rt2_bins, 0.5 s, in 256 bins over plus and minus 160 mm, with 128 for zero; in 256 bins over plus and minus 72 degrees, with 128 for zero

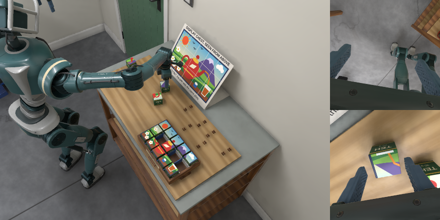R 504 -448 885, 0 0 -100, -63 -78 0, 64. L 413 358 1104, 0 0 -100, 0 -100 0, 110. Base. Camera -322 -1051 2011, 48 35 -81, 59 -81 0

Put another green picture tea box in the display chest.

0 128 128 112 128 128 128 155 128 128 128 128 128 128 0 128 128 128
